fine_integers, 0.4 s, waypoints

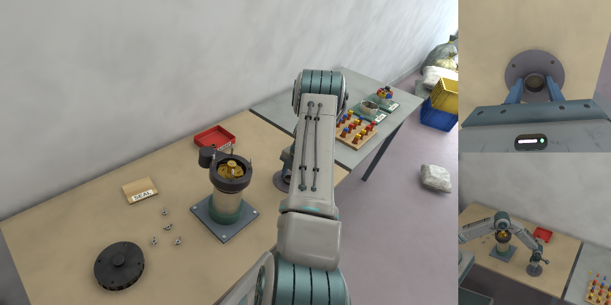R 309 -537 799, 0 1 -100, -100 8 0, 45. Base. Camera 65 210 1529, 45 -61 -65, -75 -66 10
30909,-53700,79932,-21194,23069,72,4528,0,0,0

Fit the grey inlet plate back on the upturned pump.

30920,-53711,80841,-21216,23085,66,3528,0,-1,-3
